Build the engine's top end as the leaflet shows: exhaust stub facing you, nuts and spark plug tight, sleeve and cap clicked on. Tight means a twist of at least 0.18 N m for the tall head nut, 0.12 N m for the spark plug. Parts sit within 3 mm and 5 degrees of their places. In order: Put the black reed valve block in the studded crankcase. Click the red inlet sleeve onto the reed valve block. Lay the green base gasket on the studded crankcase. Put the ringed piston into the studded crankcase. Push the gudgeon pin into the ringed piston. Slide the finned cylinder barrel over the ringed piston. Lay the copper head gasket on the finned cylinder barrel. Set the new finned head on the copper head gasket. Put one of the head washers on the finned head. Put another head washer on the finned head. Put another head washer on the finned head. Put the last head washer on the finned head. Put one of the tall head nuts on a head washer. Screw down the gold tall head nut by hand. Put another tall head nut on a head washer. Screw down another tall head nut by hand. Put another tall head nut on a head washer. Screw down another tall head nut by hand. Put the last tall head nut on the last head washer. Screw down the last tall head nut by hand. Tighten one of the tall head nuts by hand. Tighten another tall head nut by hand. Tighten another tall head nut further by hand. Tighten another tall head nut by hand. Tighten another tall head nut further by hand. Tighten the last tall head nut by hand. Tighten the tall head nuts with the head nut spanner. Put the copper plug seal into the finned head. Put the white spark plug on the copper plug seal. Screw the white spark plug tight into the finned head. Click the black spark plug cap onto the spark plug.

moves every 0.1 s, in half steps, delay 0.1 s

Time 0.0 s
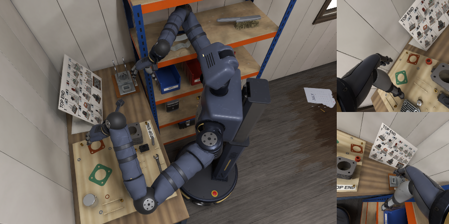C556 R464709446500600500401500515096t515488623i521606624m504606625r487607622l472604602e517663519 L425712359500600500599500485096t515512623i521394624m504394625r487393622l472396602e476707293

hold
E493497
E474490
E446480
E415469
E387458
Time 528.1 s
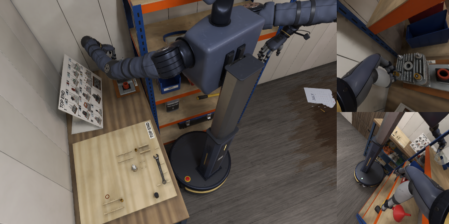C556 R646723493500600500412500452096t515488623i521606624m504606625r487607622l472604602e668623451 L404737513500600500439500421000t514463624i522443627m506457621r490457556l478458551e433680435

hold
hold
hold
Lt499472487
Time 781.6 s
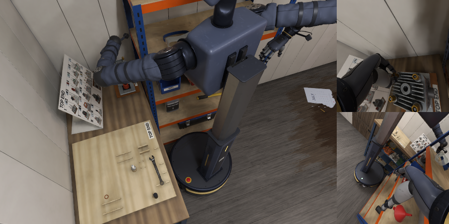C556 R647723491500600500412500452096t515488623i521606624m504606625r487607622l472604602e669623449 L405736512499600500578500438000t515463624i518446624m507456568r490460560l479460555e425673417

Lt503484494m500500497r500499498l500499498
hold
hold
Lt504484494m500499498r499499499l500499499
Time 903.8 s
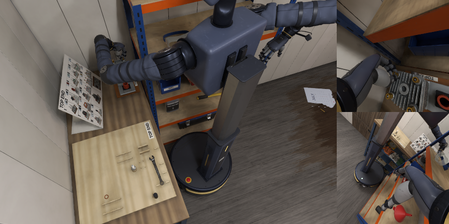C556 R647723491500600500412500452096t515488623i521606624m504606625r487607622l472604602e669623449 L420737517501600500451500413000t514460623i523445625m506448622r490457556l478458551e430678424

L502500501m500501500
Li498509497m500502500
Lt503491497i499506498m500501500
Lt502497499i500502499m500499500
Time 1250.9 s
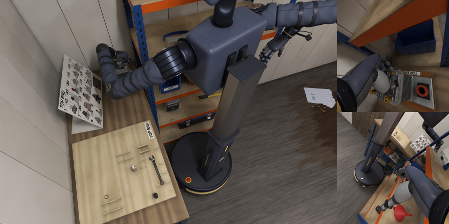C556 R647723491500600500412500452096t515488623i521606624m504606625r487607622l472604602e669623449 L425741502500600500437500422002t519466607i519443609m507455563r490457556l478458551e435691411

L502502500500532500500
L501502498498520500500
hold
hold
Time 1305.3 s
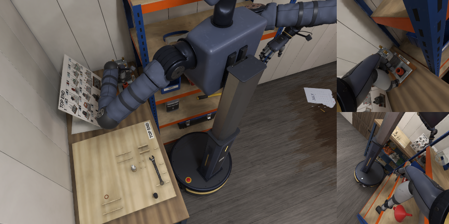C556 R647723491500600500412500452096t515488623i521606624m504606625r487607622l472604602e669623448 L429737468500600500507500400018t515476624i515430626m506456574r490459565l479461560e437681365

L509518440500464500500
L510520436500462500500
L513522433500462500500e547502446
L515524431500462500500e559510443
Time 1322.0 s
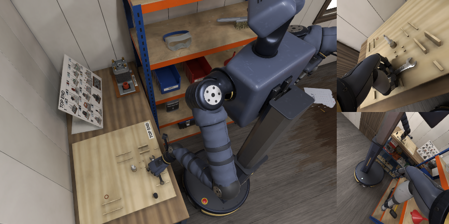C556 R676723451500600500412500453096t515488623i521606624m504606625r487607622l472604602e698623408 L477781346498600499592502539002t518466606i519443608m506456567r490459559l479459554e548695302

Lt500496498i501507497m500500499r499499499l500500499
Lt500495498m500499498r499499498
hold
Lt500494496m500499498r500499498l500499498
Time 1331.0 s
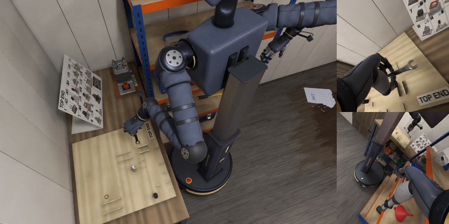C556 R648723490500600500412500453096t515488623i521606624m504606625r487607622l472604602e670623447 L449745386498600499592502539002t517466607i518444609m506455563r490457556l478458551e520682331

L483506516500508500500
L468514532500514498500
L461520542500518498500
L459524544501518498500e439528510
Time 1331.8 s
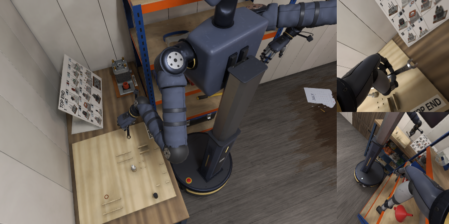C556 R648723490500600500412500453096t515488623i521606624m504606625r487607622l472604602e670623447 L437752398500600499598501520002t518467607i519445607m506455563r490457556l478458551e502691334

L458514551501522498500
L460510550501522496500
L463502552499520496500e434510524
L466496555499518496500e432508526
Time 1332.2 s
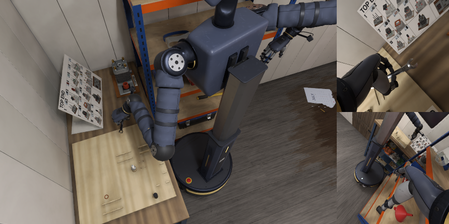C556 R648723490500600500412500453096t515488623i521606624m504606625r487607622l472604602e670623447 L428755409502600500600498504002t518467607i519445607m506455563r490457556l478458551e489695338

L470488556501516496500
L474478557501514494500
L482470556501508494500
L488466556501504494500
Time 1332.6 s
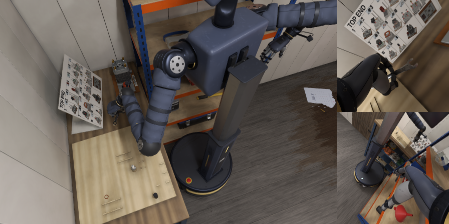C556 R648723490500600500412500453096t515488623i521606624m504606625r487607622l472604602e670623447 L421753421506600499599494491002t518467607i519445607m506455563r490457556l478458551e476697345

L494464555501498494500
L496462554501494496500
L499464556499492496500
L499466558499488496500
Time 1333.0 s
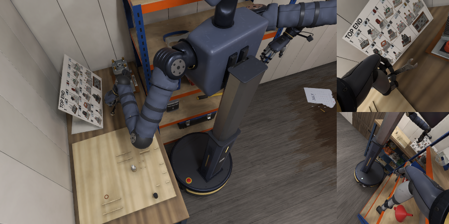C556 R648723490500600500412500453096t515488623i521606624m504606625r487607622l472604602e670623447 L420745433510599500599490492002t518467607i519445607m506455563r490457556l478458551e467702355

L497470558501486496500
L497472558501486496500e472520574
L496476561499484496500t500493495i500504499e474516580
L496480563499484496500e479516585
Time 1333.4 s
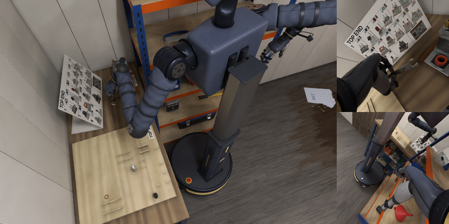C556 R648723490500600500412500453096t515488623i521606624m504606625r487607622l472604602e670623447 L419738446513599501599487501002t518467607i519445607m506455563r490457556l478458551e461707371

L494484563500484498500
L492488563500484498500
L490492564501484498500
L491498560502484500500
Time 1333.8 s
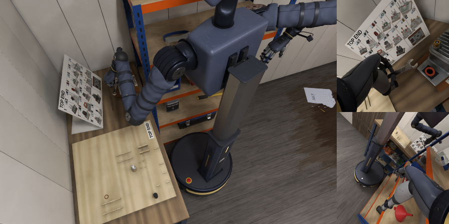C556 R648723490500600500412500453096t515488623i521606624m504606625r487607622l472604602e670623447 L418735460515599502598485514002t518466607i519445608m506455563r490457556l478458551e457710389

L491504547500488500500
L492506535500492500500
L496504519
L499502506
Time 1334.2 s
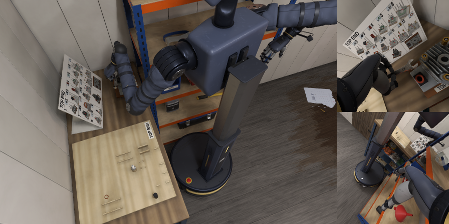C556 R648723490500600500412500453096t515488623i521606624m504606625r487607622l472604602e670623447 L416735471516599503596484523002t517466607i519444608m506455563r490457556l478458551e456711402

hold
hold
hold
hold
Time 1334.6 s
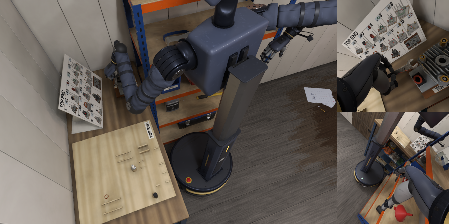C556 R648723490500600500412500453096t515488623i521606624m504606625r487607622l472604602e670623447 L416736471515599504596484523002t517466607i519444608m506455563r490457556l478458551e457711403

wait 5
L500498498
hold
hold
L500500500
hold
Le493496497
Le472480486
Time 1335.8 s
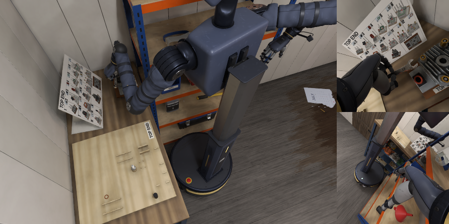C556 R648723490500600500412500453096t515488623i521606624m504606625r487607622l472604602e670623447 L415736471515599504596484523002t517466607i519444608m506455563r490457556l478458551e457711403

Le449464475
Le440456473
Le441452477
L500498500e444448482
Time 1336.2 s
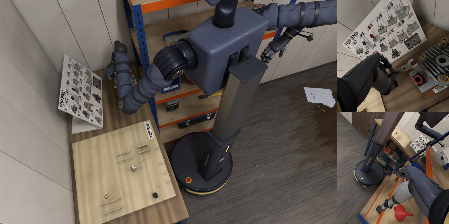C556 R649723490500600500412500453096t515488623i521606624m504606625r487607622l472604602e670623447 L416736471515599503596485523002t517466607i519444608m506455563r490457556l478458551e448704398

Le449446485
Le452444489
Le455442492
Le458442495
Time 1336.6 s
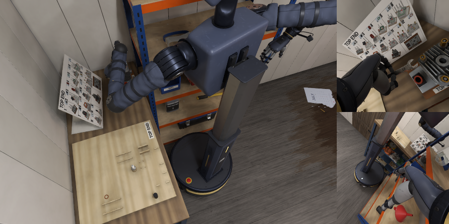C556 R648723490500600500412500453096t515488623i521606624m504606625r487607622l472604602e670623447 L416736471515599504596485523002t517466607i519444608m506455563r490457556l478458551e436693395

Le463444498
Le473458500
hold
hold
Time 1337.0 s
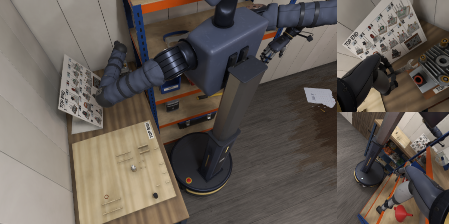C556 R648723490500600500412500453096t515488623i521606624m504606625r487607622l472604602e670623447 L415736471515599504596484523002t517466607i519444608m506455563r490457556l478458551e429681394

hold
hold
L505504503501494494500
L510508508500486490500
L512510509500484490500
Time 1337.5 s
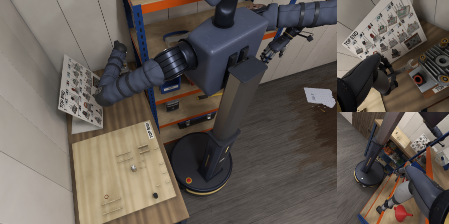C556 R648723490500600500412500453096t515488623i521606624m504606625r487607622l472604602e670623447 L416736472517598504595482525002t517466607i519444608m506455563r490457556l478458551e429681395

L511508510500484490500
L511508510499486488500
L510506508500486490500
hold
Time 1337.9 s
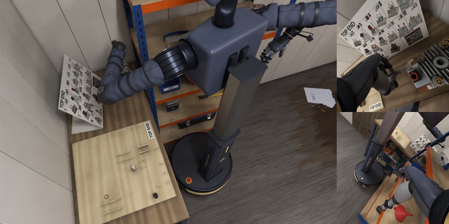C556 R648723490500600500412500453096t515488623i521606624m504606625r487607622l472604602e670623447 L419738474525597506590475536002t517466607i519444608m506455563r490457556l478458551e430684399

hold
hold
L500500500
hold
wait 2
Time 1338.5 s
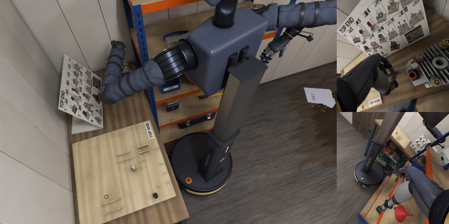C556 R648723490500600500412500453096t515488623i521606624m504606625r487607622l472604602e670623447 L420739474527596507588473539002t517466607i519444608m506455563r490457556l478458551e431685400

L496500501502502500500
L492498502502504500500
L490498502500506500500
L491498504500506500500
L493500506
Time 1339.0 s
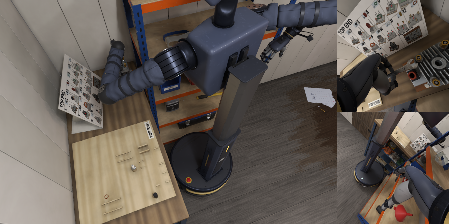C556 R648723490500600500412500453096t515488623i521606624m504606625r487607622l472604602e670623447 L418738475527596507589472536002t517466607i519444608m506455563r490457556l478458551e430684400

L494500508500502500500
L494498510
L496498507
hold
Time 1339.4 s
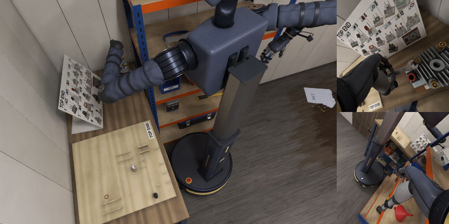C556 R648723490500600500412500453096t515488623i521606624m504606625r487607622l472604602e670623447 L417738476527596506590472534002t517466607i519444608m506455563r490457556l478458551e430684401

hold
hold
L499500504
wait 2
L500500502
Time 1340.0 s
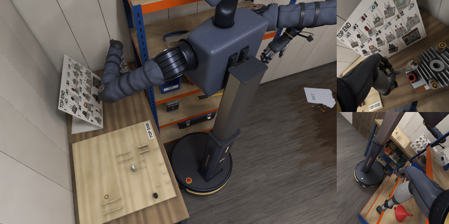C556 R649723490500600500412500453096t515488623i521606624m504606625r487607622l472604602e670623447 L417738476527596506590472534002t516466607i518444608m506455563r490457556l478458551e430684401

L502500500
L503498497
L505494495
L503490495
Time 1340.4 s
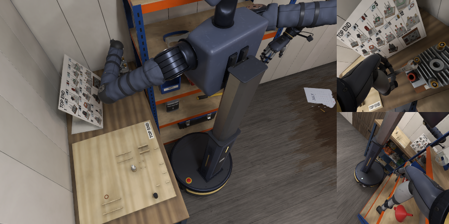C556 R648723490500600500412500453096t515488623i521606624m504606625r487607622l472604602e670623447 L417738476527596507590472534002t517466607i518444608m506455563r490457556l478458551e430684401

L501490498
hold
L500498500
hold
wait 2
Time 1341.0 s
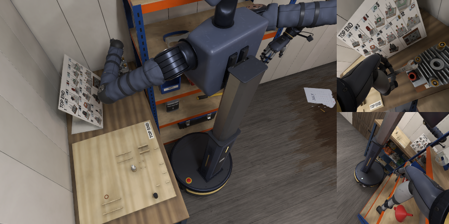C556 R648723490500600500412500453096t515488623i521606624m504606625r487607622l472604602e670623447 L418737476527596507590472534002t517466607i518444608m506455563r490457556l478458551e430684400

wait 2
L496500501502500500500
L495500503503500497500
L495500505
L497500507
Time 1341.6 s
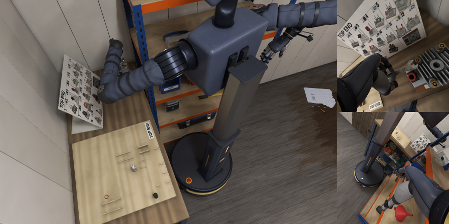C556 R648723490500600500412500453096t515488623i521606624m504606625r487607622l472604602e670623447 L417737476528596508589471534002t517466607i518444608m506455563r490457556l478458551e430684400

L497500507502500500500
L495500505
L497498503
L499498502
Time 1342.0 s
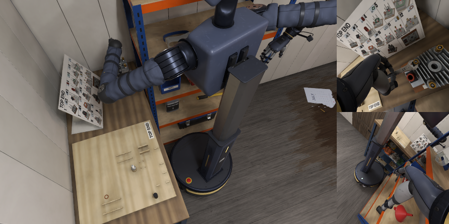C556 R648723490500600500412500453096t515488623i521606624m504606625r487607622l472604602e670623447 L416737477529595509589470534002t517466607i518444608m506455563r490457556l478458551e430684401

hold
hold
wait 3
L499500504
L497500507498498500500
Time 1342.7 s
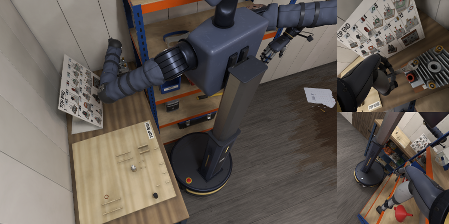C556 R648723490500600500412500453096t515488623i521606624m504606625r487607622l472604602e670623447 L416737477529595509589470534002t517466607i518444608m506455563r490457556l478458551e430684401

L496500509
L496500509
L494500510
L494500510
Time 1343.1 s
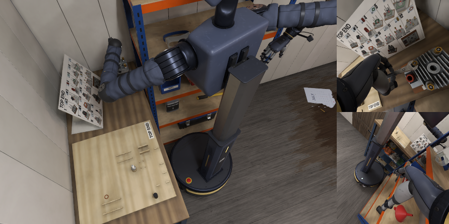C556 R649723490500600500412500453096t515488623i521606624m504606625r487607622l472604602e670623447 L416737478528596508589471535002t516466607i518444608m506455563r490457556l478458551e430684403

L496500509
hold
hold
hold
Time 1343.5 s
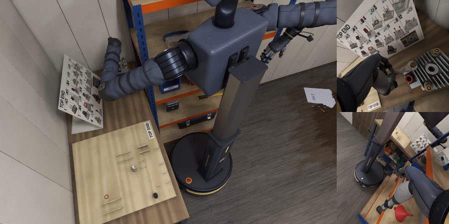C556 R649723490500600500412500453096t515488623i521606624m504606625r487607622l472604602e670623447 L415737479528596508589471535002t516466607i518444609m506455563r490457556l478458551e430684404

Lt503493495i501505498
hold
hold
L492502500500504500500
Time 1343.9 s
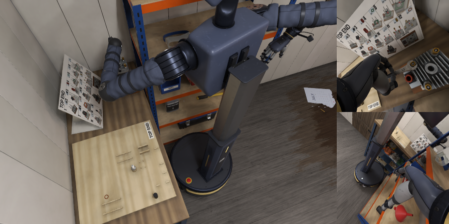C556 R649723490500600500412500453096t515488623i521606624m504606625r487607622l472604602e670623447 L415736480528596508589471535002t517466607i518444609m506455563r490457556l478458551e430684404

L490502500500510500500
L487500499500512500500e492488494
L485500499500510500500
L485500499500506500500
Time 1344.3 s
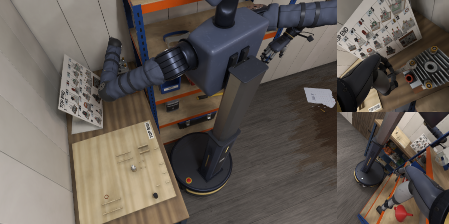C556 R649723490500600500412500453096t515488623i521606624m504606625r487607622l472604602e670623447 L415737479529596507591470529002t518467607i519444609m506455563r490457556l478458551e429683403

hold
hold
L483500498498506500500
L479500497498514500500
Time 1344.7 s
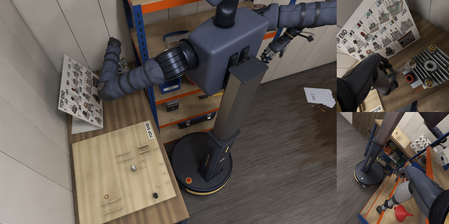C556 R649723490500600500412500453096t515488623i521606624m504606625r487607622l472604602e670623447 L415737479529595506592470526003t518467607i519444609m506455563r490457556l478458551e429682402

hold
hold
hold
hold
hold
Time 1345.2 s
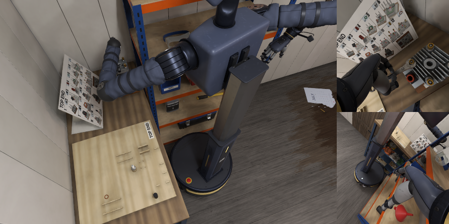C556 R649723490500600500412500453096t515488623i521606624m504606625r487607622l472604602e670623447 L414737479530595503593470520003t518468608i519445609m506455563r490457556l478458551e429682402

hold
L487502497500492500500
L491502498500486500500
L494502499500482500500
L498500499500484502500
L498500499500490502500
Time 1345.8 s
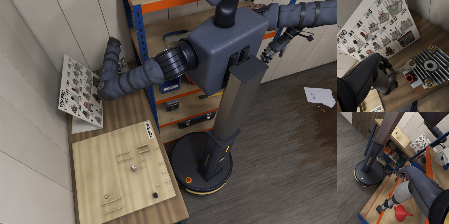C556 R649723490500600500412500453096t515488623i521606624m504606625r487607622l472604602e670623447 L415737479530595506591470528003t518468608i519445609m506455563r490457556l478458551e429683403

hold
hold
hold
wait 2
L498500500500492498500
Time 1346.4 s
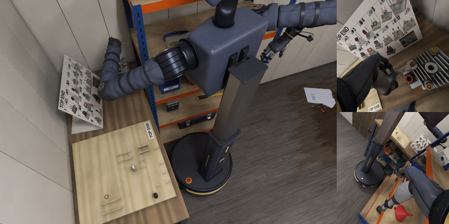C556 R649723490500600500412500453096t515488623i521606624m504606625r487607622l472604602e670623447 L415737479529596507590471531002t518467607i519444609m506455563r490457556l478458551e430683403

L502500500500486500500
L502500500500490500500
hold
hold
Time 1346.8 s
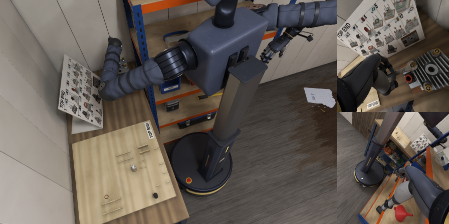C556 R648723490500600500412500453096t515488623i521606624m504606625r487607622l472604602e670623447 L416737479528595509588470537002t517466607i519444609m506455563r490457556l478458551e430684404

L501500498
hold
L503500495
L503498493
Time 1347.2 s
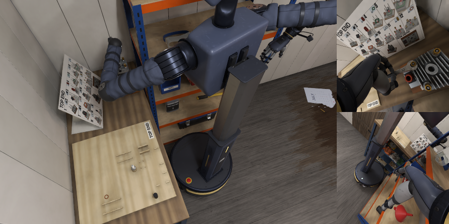C556 R648723490500600500412500453096t515488623i521606624m504606625r487607622l472604602e670623447 L416737479528595509588470537002t518466607i519444609m506455563r490457556l478458551e430684404

L503498493
L501500496
hold
hold
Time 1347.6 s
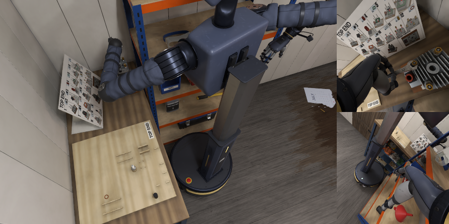C556 R648723490500600500412500453096t515488623i521606624m504606625r487607622l472604602e670623447 L416737479528595509588470537002t518466607i519444609m506455563r490457556l478458551e430684403

hold
Lt501494496i501505497
hold
hold
L501498496
